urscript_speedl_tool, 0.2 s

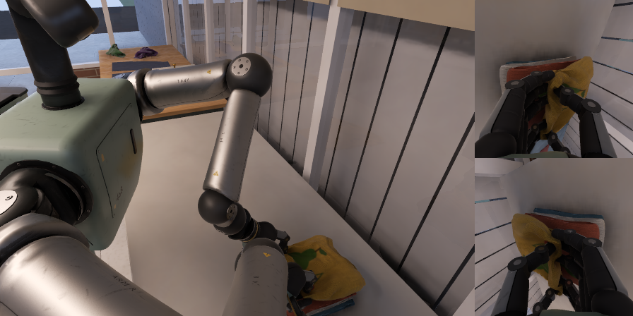R 167 656 416, 55 78 29, -73 62 -27, 3, tips 0 -5 143, 23 6 144, 0 16 147, -23 6 144. L 123 655 526, 59 78 21, 69 -63 36, 5, tips 0 7 143, 23 -8 145, 0 -15 147, -23 -9 145. Base. Camera 754, 0 55 83, 100 -1 0

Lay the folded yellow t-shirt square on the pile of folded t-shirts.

speedl(in_tool([0.000, 0.000, 0.000, 0.00, 0.00, 0.00]), a=5) # right
rq_move(255) # right
set_thumb([0.000, 0.000, 0.000]) # right
set_index([0.000, 0.000, 0.000]) # right
set_middle([0.000, 0.000, 0.000]) # right
set_ring([0.000, 0.000, 0.000]) # right
speedl(in_tool([-0.001, -0.007, -0.001, 0.00, 0.00, 0.00]), a=5) # left
rq_move(255) # left
set_thumb([0.000, 0.000, 0.000]) # left
set_index([0.000, 0.000, 0.000]) # left
set_middle([0.000, 0.000, 0.000]) # left
set_ring([0.000, 0.000, 0.000]) # left
set_base([0.000, 0.000, 0.00])
